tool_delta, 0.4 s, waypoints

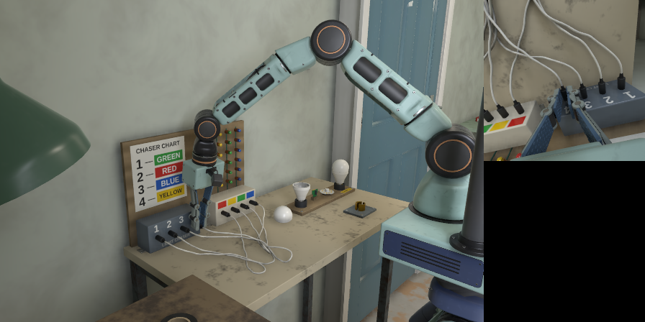R -122 468 1045, -12 98 13, -71 0 -70, 12. Base. Camera 523, 0 27 96, 100 1 0

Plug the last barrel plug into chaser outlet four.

R481500504500499500488 B500500500
